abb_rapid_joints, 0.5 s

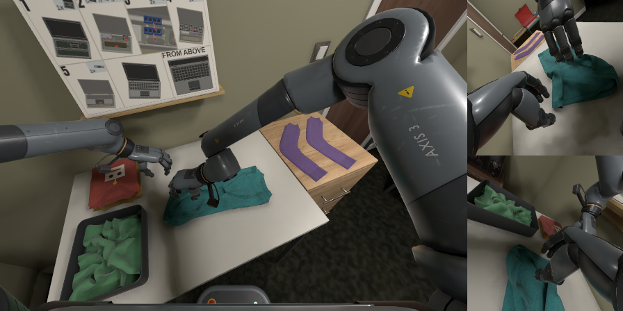R joints 112 22 -119 96 -123 -2 -123, 415 161 108, 4 17 -99, 16 97 17, 36, tips 17 21 124, 26 73 125, 6 74 125, -15 73 121. L joints 77 86 -98 105 133 -38 -65, 517 284 101, 0 0 -100, -31 95 0, 36, tips 17 -21 124, 26 -73 125, 6 -73 125, -15 -73 121. Torso joints 737. Base. Head 0 49. Camera 129 0 639, 66 0 -75, 0 -100 0
T_ROB_R: MoveAbsJ [112.1,22.4,-119.4,96.0,-123.2,-2.4,-123.5], vmax, fine, tool0;
T_ROB_R: g_MoveTo 35.9;
T_ROB_R: Set_thumb [17.0,20.8,124.0];
T_ROB_R: Set_index [25.9,72.8,124.8];
T_ROB_R: Set_middle [5.6,73.6,125.1];
T_ROB_R: Set_ring [-14.9,73.2,121.0];
T_ROB_L: MoveAbsJ [76.9,85.7,-98.2,105.1,133.3,-37.7,-65.2], vmax, fine, tool0;
T_ROB_L: g_MoveTo 35.6;
T_ROB_L: Set_thumb [16.9,-20.9,123.8];
T_ROB_L: Set_index [25.9,-72.9,124.6];
T_ROB_L: Set_middle [5.6,-73.1,124.6];
T_ROB_L: Set_ring [-14.9,-73.3,121.1];
Set_torso [737.2];
Set_base [0.0,0.0,0.0];
Set_head [0.0,48.7];

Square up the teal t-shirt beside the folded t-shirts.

T_ROB_R: MoveAbsJ [113.7,22.6,-120.4,98.3,-123.2,-3.0,-123.3], vmax, fine, tool0;
T_ROB_R: g_MoveTo 36.0;
T_ROB_R: Set_thumb [17.1,20.9,124.1];
T_ROB_R: Set_index [25.9,73.4,125.1];
T_ROB_R: Set_middle [5.6,73.6,125.0];
T_ROB_R: Set_ring [-15.0,72.9,120.9];
T_ROB_L: MoveAbsJ [76.5,81.2,-97.8,102.9,131.9,-37.0,-63.8], vmax, fine, tool0;
T_ROB_L: Set_thumb [17.0,-20.8,123.9];
T_ROB_L: Set_index [26.1,-72.9,124.6];
T_ROB_L: Set_middle [5.6,-72.7,124.9];
T_ROB_L: Set_ring [-15.1,-73.2,121.1];
